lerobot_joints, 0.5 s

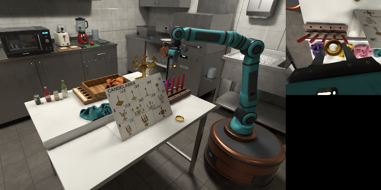R joints -41 9 76 0 95 38, 576 449 285, 0 0 -100, -6 100 0, 55. Base. Camera 51 1506 663, 53 -71 -47, -79 -61 2
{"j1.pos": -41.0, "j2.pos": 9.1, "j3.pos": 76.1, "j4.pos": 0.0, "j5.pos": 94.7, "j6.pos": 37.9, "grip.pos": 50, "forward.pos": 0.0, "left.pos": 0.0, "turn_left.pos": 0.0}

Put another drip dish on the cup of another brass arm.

{"j1.pos": -41.1, "j2.pos": 9.0, "j3.pos": 76.1, "j4.pos": 0.0, "j5.pos": 94.7, "j6.pos": 37.9, "grip.pos": 41, "forward.pos": 142.2, "left.pos": -29.7, "turn_left.pos": -0.1}
